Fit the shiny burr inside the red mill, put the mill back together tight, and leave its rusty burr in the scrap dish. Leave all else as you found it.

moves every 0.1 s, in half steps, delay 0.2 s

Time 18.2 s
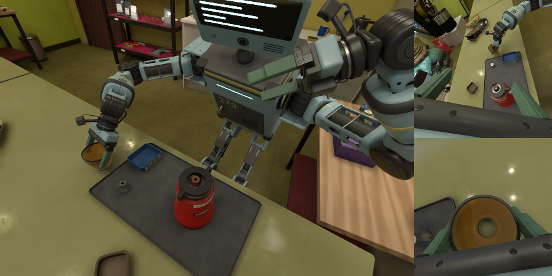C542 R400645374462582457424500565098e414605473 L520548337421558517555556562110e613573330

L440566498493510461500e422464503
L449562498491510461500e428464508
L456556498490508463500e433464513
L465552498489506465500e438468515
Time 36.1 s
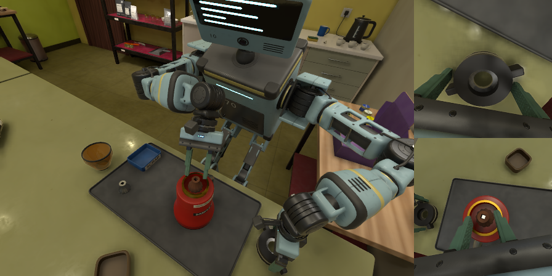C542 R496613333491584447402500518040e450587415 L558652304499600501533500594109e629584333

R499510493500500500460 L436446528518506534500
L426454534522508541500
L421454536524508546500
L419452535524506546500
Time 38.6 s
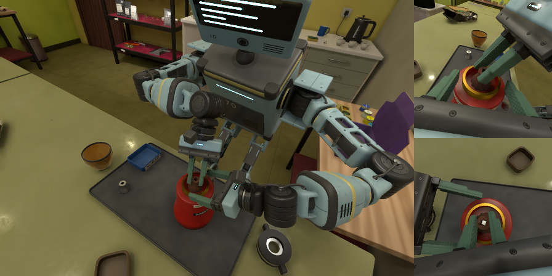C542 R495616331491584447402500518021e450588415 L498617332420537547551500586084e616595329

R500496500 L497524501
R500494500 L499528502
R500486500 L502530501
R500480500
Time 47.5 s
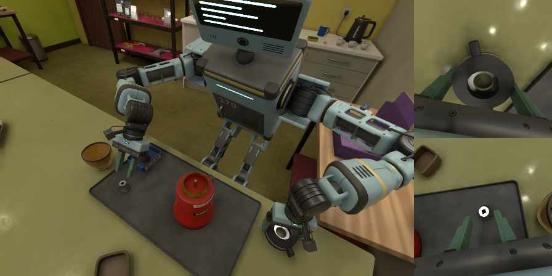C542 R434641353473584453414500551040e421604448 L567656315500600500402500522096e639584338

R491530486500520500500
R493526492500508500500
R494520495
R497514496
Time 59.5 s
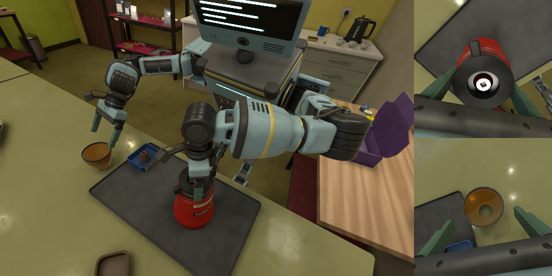C542 R408628383463582456424500565110e412601480 L498618333501600500500500600096e575567333

L499500502502566501500e501506498
L499496502502548501500
L500494504502528501500
L500492504502514501500
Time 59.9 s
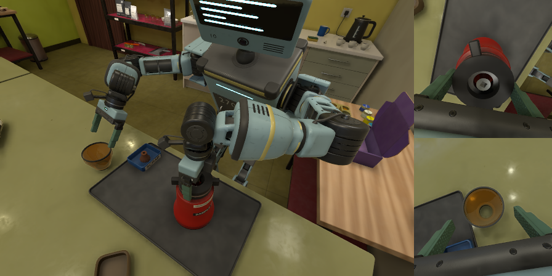C542 R408628383463582456424500565110e412601480 L498618332501600499550500587096e574568332

hold
hold
L500494504502500501514
L500496504
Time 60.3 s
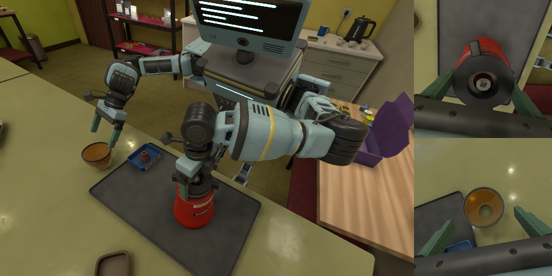C542 R408628383463582456424500565110e412601480 L498618332501600499555500584096e575568332

hold
L498504499
L483496502504494497500
L468488510507490495500
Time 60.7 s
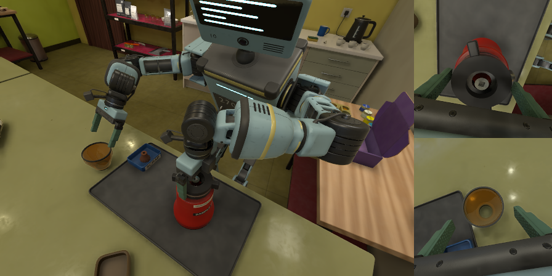C542 R408627383463582456424500565110e412601480 L498617333500600500555500583110e575569332

L457488532510488494500
L456494554510488494500
L470494581512488495500
L493494597512488495500e483488511
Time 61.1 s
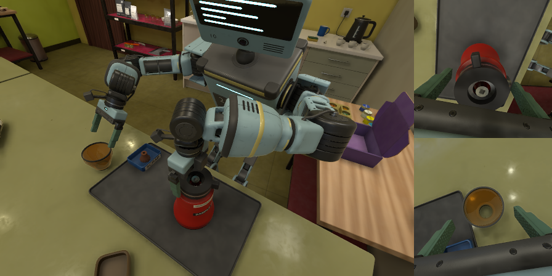C542 R408628383463582456424500565110e412601480 L491615338504600506549493587110e564568336

R500498500 L527494597509490496500
L554494587509490496500
L580494559508488497500
L595496526504488500500
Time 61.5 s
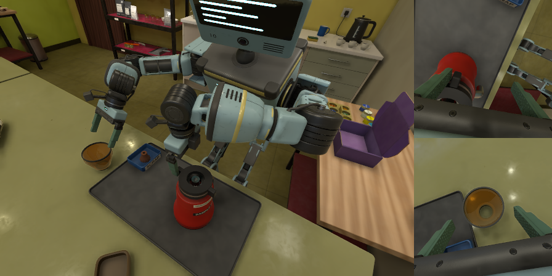C542 R408627383463582456424500565110e412600480 L492614357507599513541485590110e566566336

L596498489503488499500e595494477
L587500457501490498500
L566502428501490498500
L539502407500488500500
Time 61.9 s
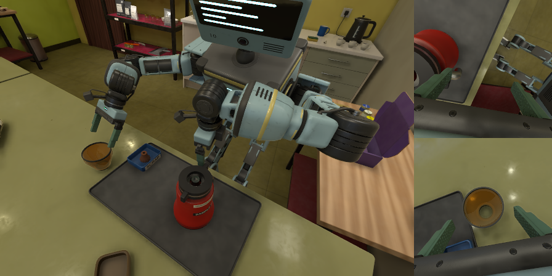C542 R408627383463582456424500565110e412600480 L511614360506598516533483593110e585566331

L501502397498488499500
L468502400499488497500
L434502419499488497500
L409504440498488499500e407498515
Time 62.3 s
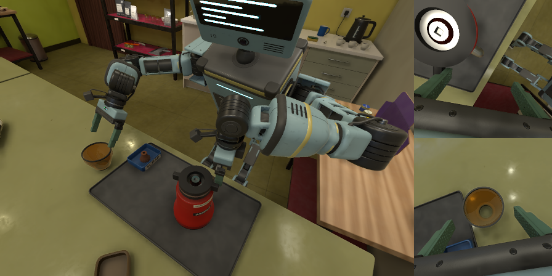C542 R408627383463582456424500565110e412600480 L516614341504598517525483595110e589569330

L394502475497490501500
L391500507499490502500
L400500545499488502500
L418500572499488502500
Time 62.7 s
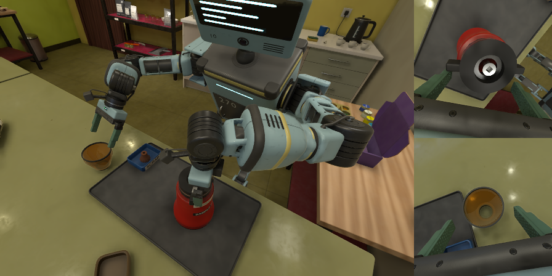C542 R408627383463582456424500565110e412600480 L497614331504598518517482597110e568569334

L447500594499490502500
L480500604499490502500
L520500600500488500500e522478496
L550498586502488501500
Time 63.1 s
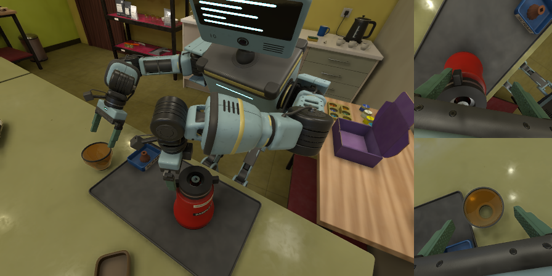C542 R408627383463582456424500565110e412600480 L483615350502599517508483598110e558568339

L577498560502490501500
L593498534502490501500
L597500496501488498500
L591500464501488498500
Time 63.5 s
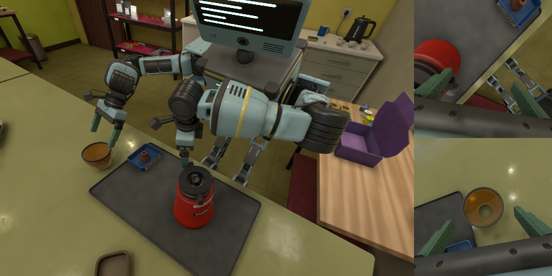C542 R408627383463582456424500565110e412600480 L495614363500599517501483599110e572564334

L571500431501488498500e585506483
L545502408500490500500
L508502396500490500500
L474504397501488498500
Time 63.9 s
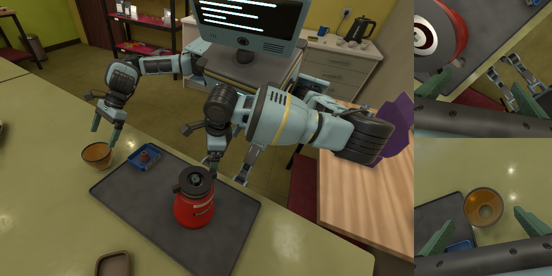C542 R408627383463582456424500565110e412600480 L512614353498598517492483598110e589566330

L440502411499488497500
L416502432498488499500
L398502466497488501500
L391502498497490501500e388496534
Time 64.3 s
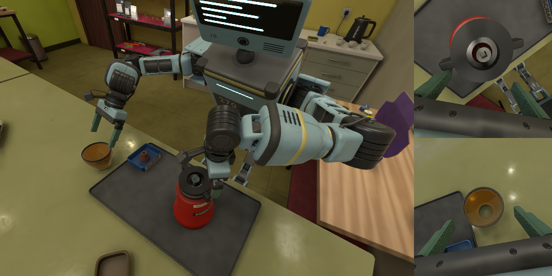C542 R408627383463582456424500565110e412600480 L504615333498598518484482597110e579569331

L397502535497490501500
L412500562499488502500
L442498587499488502500
L473498601499490502500
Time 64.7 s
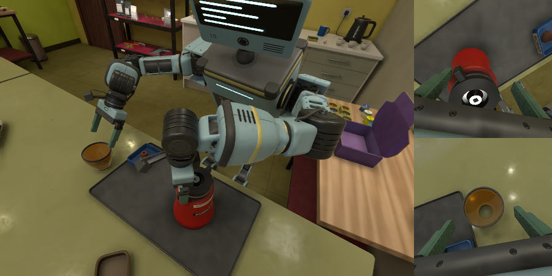C542 R408627383463582456424500565110e412600480 L480615338496598517474483595110e558568339

L511498600500490500500
L544498590502488501500
L573498564502488501500e568476477
L591500538502490501500
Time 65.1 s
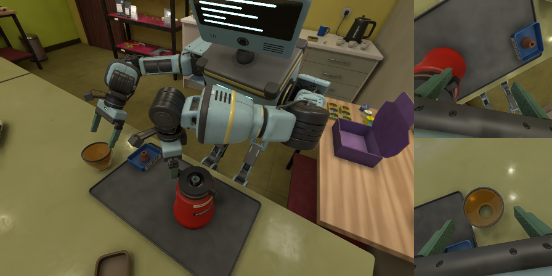C542 R408627383463582456424500565110e412600480 L479615356495599516467483593110e560565339

L598500501503490499500
L595500468501488498500
L576500436501488498500
L552502412501488498500
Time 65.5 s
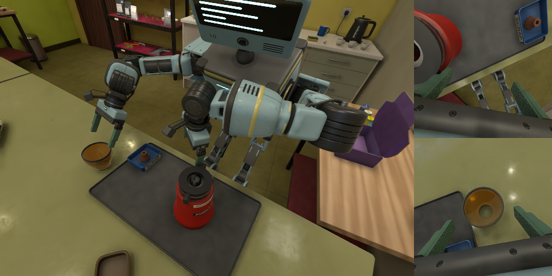C542 R408627383463582456424500565110e412601480 L498615361493598516460482590110e580563333

L516502396501488498500e529512492
L484502395498488499500e489506499
L458502415498490499500e460504504
L446502439498490499500
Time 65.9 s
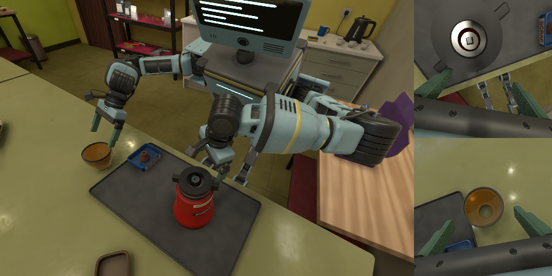C542 R408627383463582456424500565110e412601480 L506615342491598516452482586110e587566331

L449502463500488500500
L463502481498488499500
L486508497491494495500
L505514507482500491500
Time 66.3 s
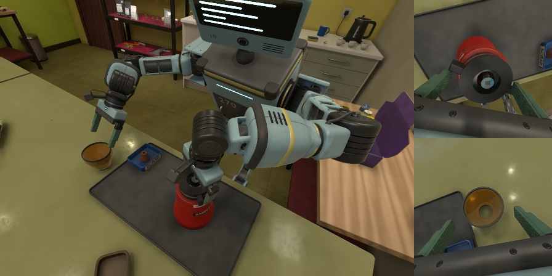C542 R408627383463582456424500565110e412601480 L496615330491598515445482581110e576567332

L513516514480500487500
L512514515481500488500
L509510509490500493500
L505504503496500498500
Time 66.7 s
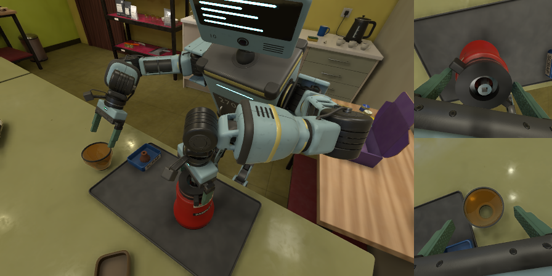C542 R408627383463582456424500565110e412601480 L497618332498600503443496582110e575564334

hold
L500500500500500500460
hold
hold
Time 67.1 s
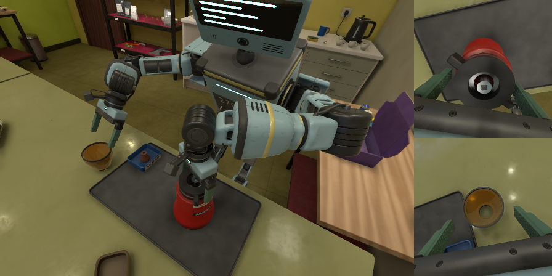C542 R408627383463582456424500565110e412601480 L498619332500600500443500582106e575564334

hold
hold
hold
R496510494 L501506498500512500500
R492520489 L501510498500526500500
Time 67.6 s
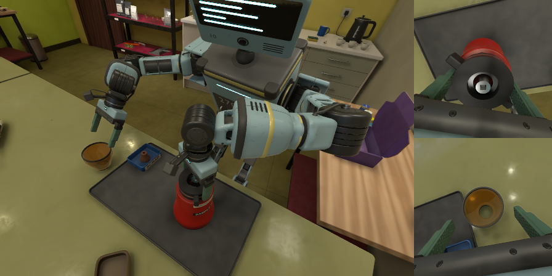C542 R408627383463582456424500565110e412601480 L497619333500600500443500582096e575564334

R493516492 L501512498500548500500
R497506496 L501514498500564500500
L501516498500570500500
L501518498500568500500
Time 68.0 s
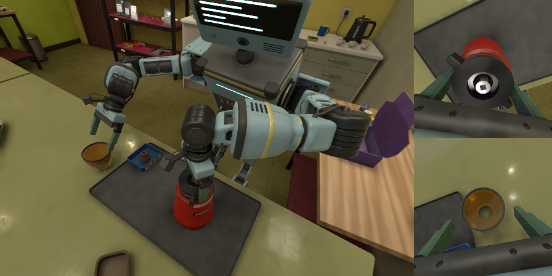C542 R407630382463582456424500565110e413602479 L497619333500600500471500596096e574565333

L501520498500558500500e502510496
L501520498500548500500
L501520498500540500500
L501520498500532500500
